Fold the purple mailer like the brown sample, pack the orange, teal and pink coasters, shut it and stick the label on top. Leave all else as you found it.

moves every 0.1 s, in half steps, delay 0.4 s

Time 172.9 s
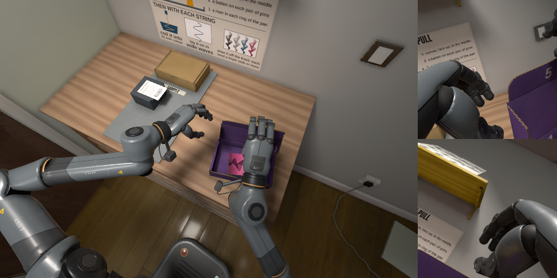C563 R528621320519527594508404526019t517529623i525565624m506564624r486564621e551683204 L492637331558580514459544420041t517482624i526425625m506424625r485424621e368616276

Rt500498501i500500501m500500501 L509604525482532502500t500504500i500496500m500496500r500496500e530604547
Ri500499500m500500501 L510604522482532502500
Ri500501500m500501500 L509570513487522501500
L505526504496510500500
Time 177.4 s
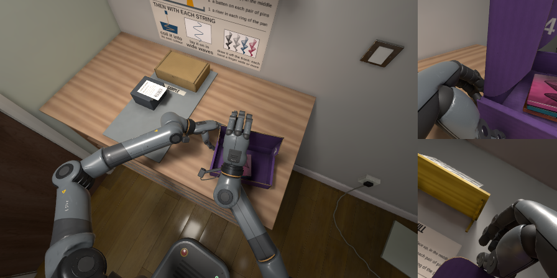C563 R518625328525512596503401512010t517537622i525563624m506563624r486563621e549680210 L506684340549580466423522440054t516488624i527418625m506417625r484417621e390650292

R502524503t499481502
R502524503t499482502
R501520502
R500518500
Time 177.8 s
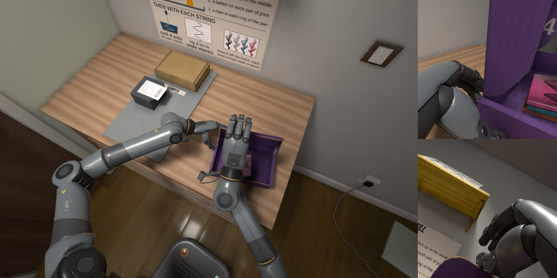C563 R517627326525512596503401512011t517535623i525563624m506563624r486563621e549681209 L506684339549580466423522440054t516488624i527418625m506417625r484417621e390650292

R502512499t500494500
R501508502t500497500
Rt500499500
R502504503t500500501
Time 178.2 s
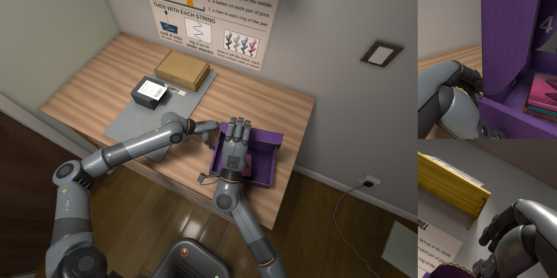C563 R517630326525513596503401512023t516523625i525563624m506563624r486563621e549682207 L506684340549580465423521440054t516488624i527418625m506417625r484417621e390650292

Rt500501500
R501508502t500502500
R501518502t500502499 L499500498
R502526503
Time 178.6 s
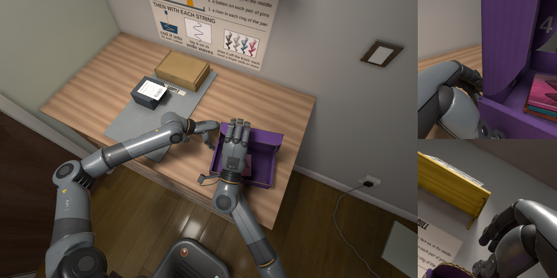C563 R517631325525513596503401512023t516524625i525563624m506563624r486563621e549682207 L506684340549580465423521440054t516488624i527418625m506417625r484417621e390650292

R503528505t500499500
R503528505 L500502500
R504528502t500496500i500501500m500501500r500501500
R503520501490500504500t500494500i500502500m500502500r500502500e500504493
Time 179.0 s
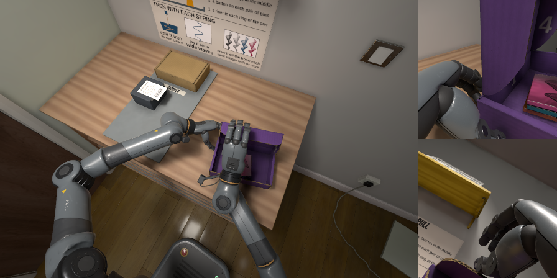C563 R517633325525513596503401512016t517530624i525563624m506563624r486563621e550683206 L506684339549580465423521440054t516488624i527418625m506417625r484417621e390650292

R502510499475500506500i500501500m500501500r500501500
R500500496468500509500t499491501i500503501m500503501r500503500
R500498496463500509500i500502500m500501500r500501500
R501500497462500510500t498488501i500504500m500504500r500504500
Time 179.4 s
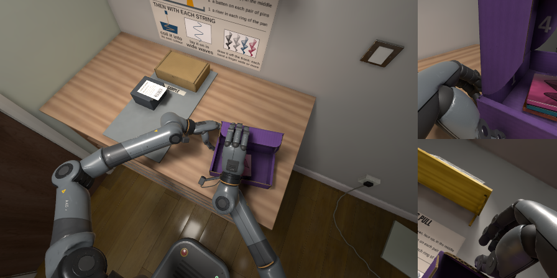C563 R517638325525513596503401513015t518532623i525563624m506563624r486564621e550684205 L506684339549580465423521440054t516488624i527418625m506417625r484417621e390650292

R501502497462500510500t498490502i500501500m500501500r500501500e506480525
R501504497463500509500t498485501i500504500m500504500r500504500
R501508497462502508500t498486501i500501500m500501500r500501500
R499510498460502509500t498482501i500504500m500504500r500504500
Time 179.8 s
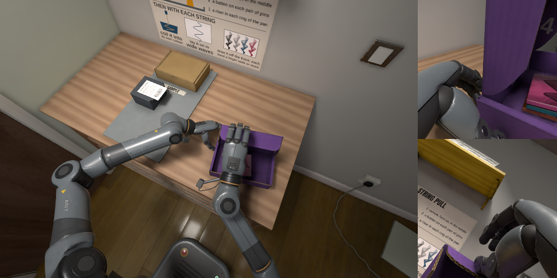C563 R517639324523538590510407536019t518530623i525566625m506566625r486566621e547685205 L506684339549580465423521440054t516488624i527418625m506417625r484417621e390649292

R500514500460500509500i500501500m500501500r500501500
R500518500462500510500t498482501i500504500m500504500r500504500e508464531
R502522499462500510500t499485501i500502500m500502500r500502500e519454530
R502522499460500509500t500486500i500504500m500504500r500504500e509460530
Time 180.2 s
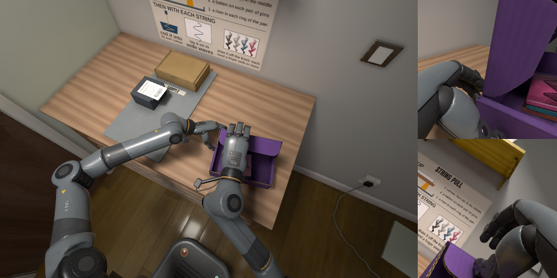C563 R517639323520562576516421560026t517526623i525569625m506569624r485569621e548681210 L506684339549580465423521440054t516488624i527418625m506417625r484417621e390650292

R502522499460500509500e499464529
R501522497468502509500t500495500e501470521
R500524493477502505500t499500500m500501500
R500528488t500504501
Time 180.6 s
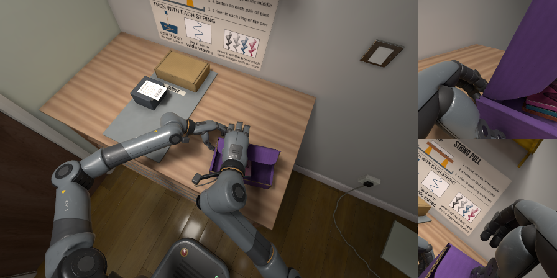C563 R516643321514582556520442579042t516513624i526572625m506572624r485572621e549673217 L506684339549580466423522440054t516488624i527418625m506417625r484417621e390650292

R500532488t500508501
R501536490504500500500t500510500
R500536493509500499500t500512500
R500538493511502498500t501513500
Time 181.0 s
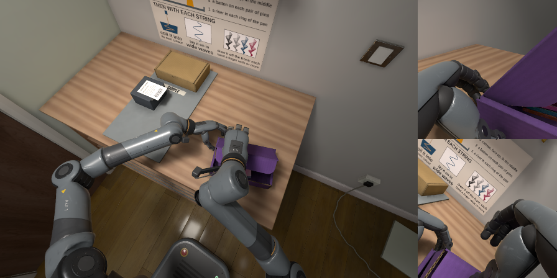C563 R515647318510592537523462590052t516506623i526574625m506574625r485575621e549667222 L506684339549580465423521440054t516488624i527418625m506417625r484417621e390649292

R500538493511502498500t502514500 Li500503500
R501540494508502497500t503515500 Li500504500
R501540494508500497500t503515499 Li499506500
R501538494509500499500t504515499 Li499508500
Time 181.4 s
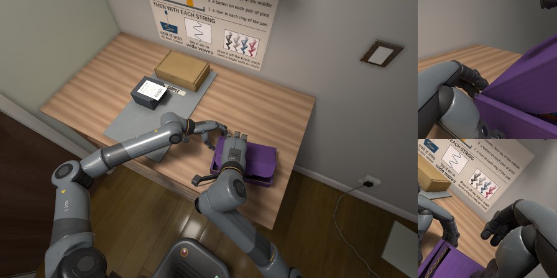C563 R515653315510591540522459588048t515509624i526574625m506574625r485575621e550672218 L506684340549580466423521440056t516488624i527415625m506417625r484417621e390649292

R502534496t504510499i500501500m500501500r500501500
R502532499506502498500t503507500i500497500m500499500r500496500 Li499510500
R501528502i500502500m500501500r500502500
R501526502m500501500r500502500 Li499511500
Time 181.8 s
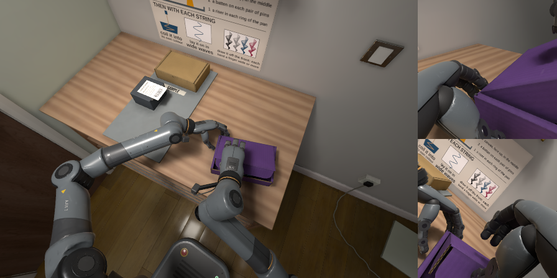C563 R514660312511589544522455586045t515513624i526574625m506575625r485575621e551677212 L506684340549580466423521439057t516489624i527413625m506417625r484417621e390649292

R501522502t503511500e508506486 Li499511499
R501516502t503512499i500501500 Li499512499
Rt504514499 Li499512499
Rt504515499 Li499512499
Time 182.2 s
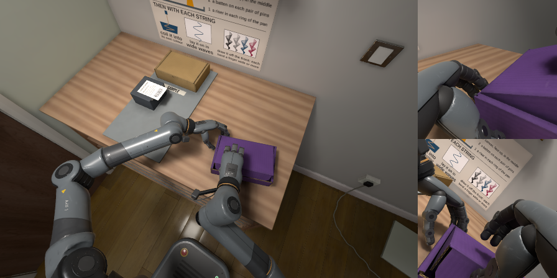C563 R514665311512588546522453585047t515511624i526574625m506575625r485574621e551681207 L506684340549580466424521439057t516489624i527414625m506417625r484417621e390649292

R502502506t504515499 Li499513499
Rt504516499
Rt504515499i500502500m500502500r500502500 Li499513499
R504506510492500503500 L501500494i499514499
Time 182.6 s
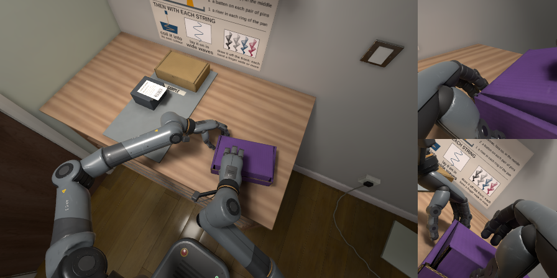C563 R514668310512588546522453585048t516512624i526576625m506576625r485576621e552681206 L506684340549580466424521439056t516489624i527415624m506417625r484417621e390649292

R504514514478500507500t504516498m500502500 L502500496
R505518516472500508500t503513499i500503500m500504500r500503500 L503502498i499514499
R504518514472502508500t503515498i500501500m500501500r500501500 L504502500
R503512508478502507500t503509499i501506500m500506500r499506500 L504502500
R498504501488500503500 L504502500
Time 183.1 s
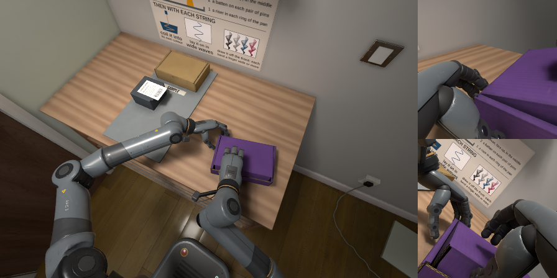C563 R514668310511590543522455587048t517513624i526577625m506577625r485578621e552681206 L506684341549580466424521439056t516489624i527416624m506417625r484417621e390649292

R497504499486500504500t503507500 L503502501i499509500
R497508499475502506500t502505500e496478527 L503502501i499507500
R497512502468502509500t502502500e505462535 L501502502i500505500
R499512503465500508500t500499500e510454534 Lt501500500i500503500
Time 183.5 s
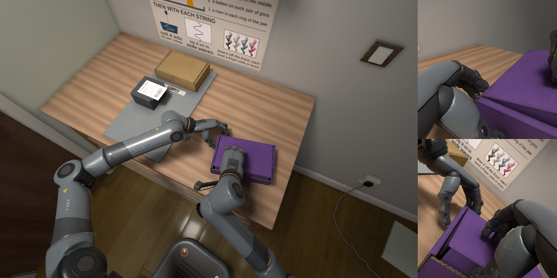C563 R514672311506597524524476594049t517514623i527580625m506580625r484580621e549678212 L507684342549580466424521439053t516489624i527420624m506417625r484417621e391650293

R502512503472500508500t500498500e511462524 Li500501500
R501512502484500505500t498494500m500499500e512474511 Li500499500
R500510500t498493500e508488502 Li500498500
Rt498494500 Li500497500
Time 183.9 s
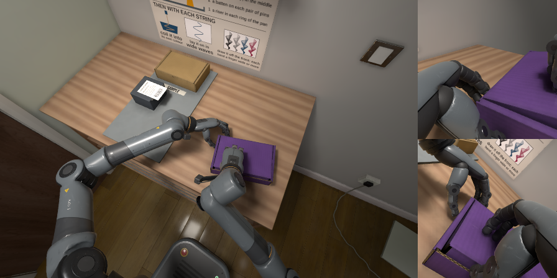C563 R513673310502600507525493597051t519518624i527584625m506585624r484584621e549673217 L507684342549580466423522440052t516489624i526424625m506417625r484417621e392650293

Li500496500
Rt499498500i500499500m500499500 Li500496500
Li500496500
Rm500498501
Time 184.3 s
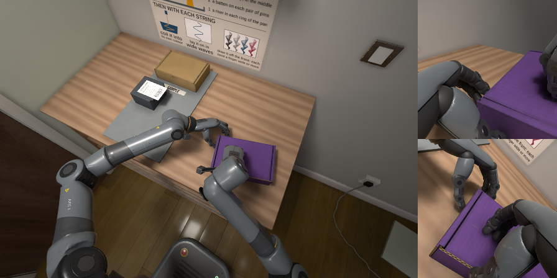C563 R513675310498600494524506597055t518513623i527584625m506585624r484584621e551667221 L507684342549580465423521440052t517489624i526423625m506417625r484417621e392650293

hold
L502500499
Lt500499500
hold
hold
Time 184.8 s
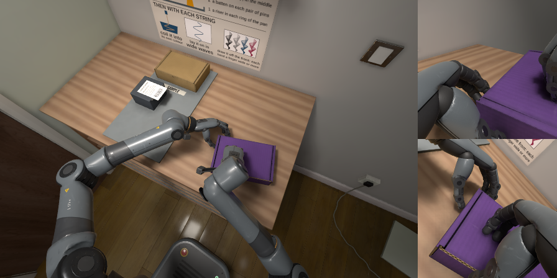C563 R513675310499600494524506597058t517510624i527584625m506584625r484584621e551667220 L507684342549580465423521440055t517489624i527418625m506417625r484417621e392650293

R504486495 L499484513
R513468491498496501500t500502500i500498500m500497500r500498500 L494468525503498501500r500502500
R542464480500484500500t500506500i500496500m500498499 L494456532509494499500t500495500i500503500m500502500r500501500
R571476467503472501500t501514499i499492500m500497499r500496500 L498454530516492499500t500491500i500505500m500503500r500503500
R592486455503466501500t500501500i500499500m500499500 L504454526521488499500t500498500i500502500m500502500
R599490451503464501500t500509499i500494500m500495500r500495500 L508456523525486498500t500494500i500504500m500503500r500503500e489472502
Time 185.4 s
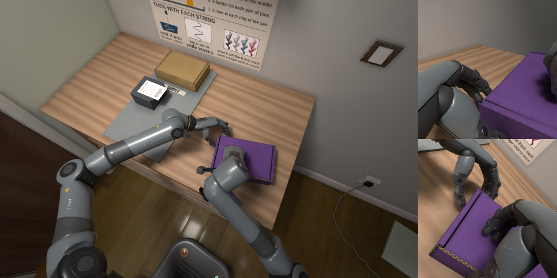C563 R514673309499600493524507597057t517510624i527584625m506583625r484584621e551667221 L507682344549580466423522440055t517489624i527418625m506417625r484417621e392650293

R599492451503462501500t499498500i500499500m500498500r500498500 L507462522527486497500t501486498i499509499m500506499
R600494453501462502500t500503500i500497500m500499500r500495500 L504466521527484497500t500500499i500502500m500503500r500502500
R600492453501462502500t501513498i499491499m500496499 L504474514527484497500t500504500
R600492453503462501500t500502500i500497500m500495500r500495500 L505480508527486497500t500508501r500502500
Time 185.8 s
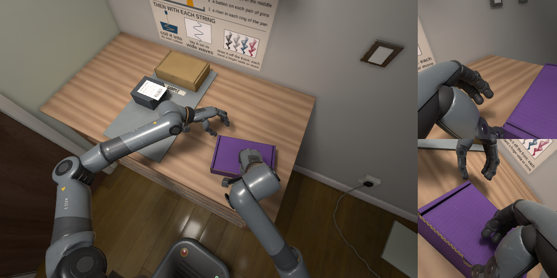C563 R530669302500600495503505600046t517517623i526579625m506581624r484581621e560667213 L507672351552583479427529438046t517483624i526421625m506420625r484420621e392646294

R599494451503462501500i500498500 L506486506527486497500
R599494451503462501500t500500501i500499500m500500501r500496500 L505488504527486497500t500501500i500501500m500501500
R600494453503462501500t501514497i499491498m500498499r500497500 L505488504527486497500t500499500i500501500r500501500
R600494453502462499500t500502500i500496500m500496500r500495500 L505488504527486497500m500501500r500501500
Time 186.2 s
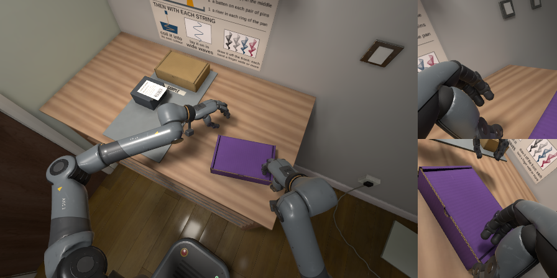C563 R551667292500600496475503597033t517525623i526572624m506577624r485576621e569668199 L508666355554584502435543437041t517481623i526424625m506423625r485422621e390643294

R600492453502462499500t500499501m500495500 L505490504527486497500m500501500
R600492453503462501500t499496502i500500501r500495500 L505490504527486497500r500501500
R599494454503462501500m500496500e528446484 L506488506527486497500t500499500i500501500m500501500
R594494454502464499500t500507498i500496499m500498499r500497500e533428481 L506490506524486497500
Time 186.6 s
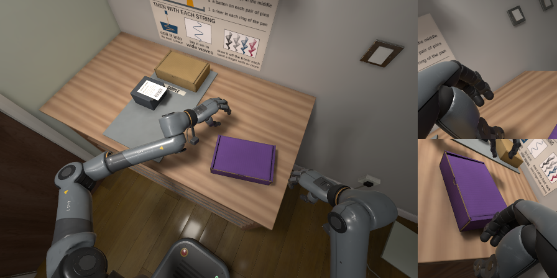C563 R572666281499600499449501586024t517530622i525567624m506574624r485572621e575666190 L509662357554581523442556441042t517483624i526424625m506424625r485424621e390652292

R576494463502472499500t502519494i499489497m500494498e522440490 L504492502519488497500
R552496474500480500500t501500500i500501500m500500501e512458500 L501494502513492499500
R526498488500488500500t501507498i500497499m500498500 L499498503507496500500
Rt499490503i500505502m500501501
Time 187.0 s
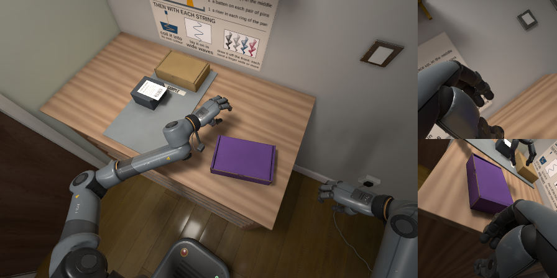C563 R594665271499600501427499568024t517527624i525566624m506568624r486566621e580657186 L510660358552573544449568447041t517482624i526425625m506425625r485424621e394665288

R500500500t500501500i500499500m500499499
Rt500509498i500494499m500496499
Rt499496501i500501500m500499500
Ri500503501m500500501
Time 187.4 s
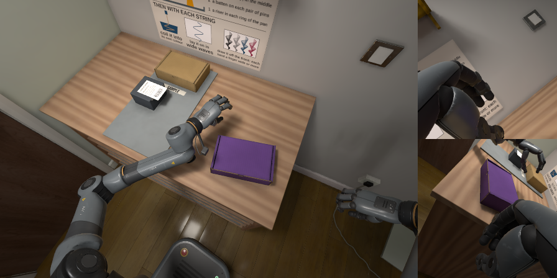C563 R604664267498600501418498558012t518535621i525562623m506566624r486565621e583648185 L510659359550569552452572450040t517482624i526425625m506425625r485425621e398671286

hold
R502498499
hold
hold
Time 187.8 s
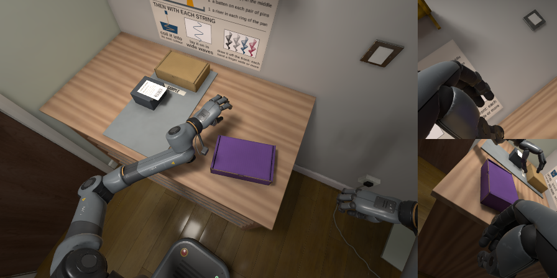C563 R604664267499600501418498558010t517536622i525561623m506564624r486565621e583648185 L510659359550569552452572450040t517482624i526425625m506425625r485425621e398671286

hold
B500500504
B502500515
R497500499 B504500532
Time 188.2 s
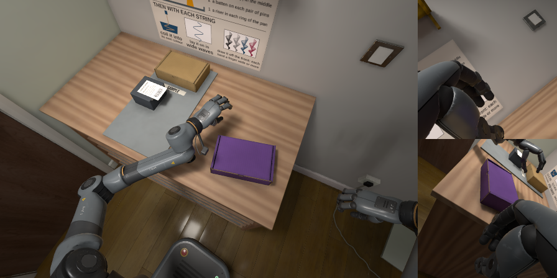C563 R604664266499600501418498558019t516529623i525565625m506565624r486565621e583648185 L510659359550569552452572450040t517482624i526425625m506425625r485425621e398671286

R496500505 L497502502 B506500549
B507500562
R496500505 L495500503 B508501569
L496500500500498500500 B509501571
B509501569
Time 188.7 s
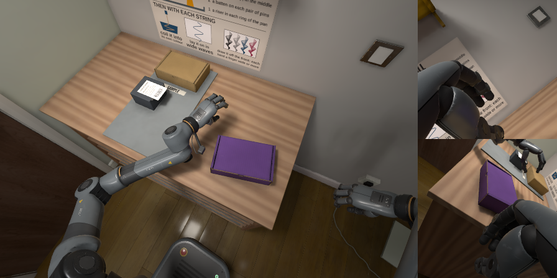C563 R601664272498600501416498555019t516529623i525565625m506565624r486565621e584648191 L504659361548569554454572448040t517482624i526425625m506425625r485425621e394671284

B508501564
B507500555
B505500542
R502498498 L502498500 B503500526
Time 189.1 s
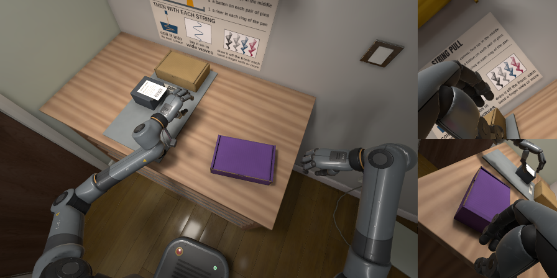C563 R581664302498600501407498537019t516529623i525565625m506565624r486565621e581648219 L469659371536569563465572440040t517482624i526425625m506425625r485425621e377671272

L506498499
R505500495 L508496499500502500500
hold
hold
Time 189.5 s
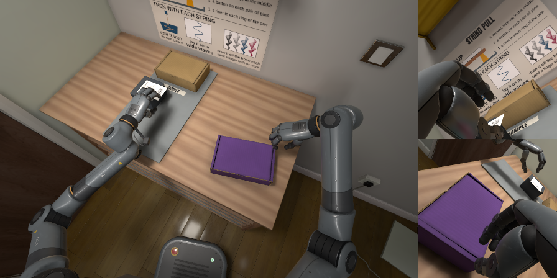C563 R561664324499600500402499521019t516529623i525565625m506565624r486565621e574648242 L438659373525569568476572435040t517482624i526425625m506425625r485425621e364671260

hold
hold
L500500498
hold
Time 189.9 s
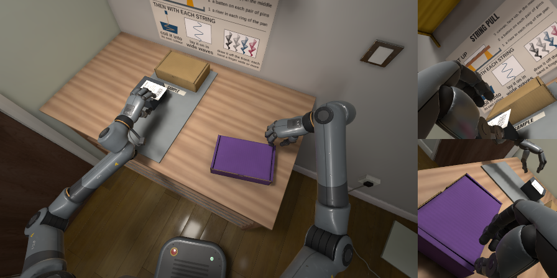C563 R559664326498600500402498520019t516529623i525565625m506565624r486565621e574648243 L436659372524569568477572435040t517482624i526425625m506425625r485425621e363671259

hold
hold
L502522516
L507542531i500501500r500501500
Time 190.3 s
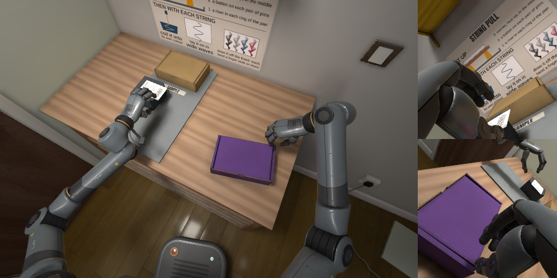C563 R559664326498600500402498520019t516529623i525565625m506565624r486565621e574648243 L436659373524569568477572435040t517482624i526425625m506425625r485425621e363671259

L510548537500498500500
L509540535r500502500
L509526531t500495500i500503500m500502500r500501500
L506512529t500498500i500501500r500502500
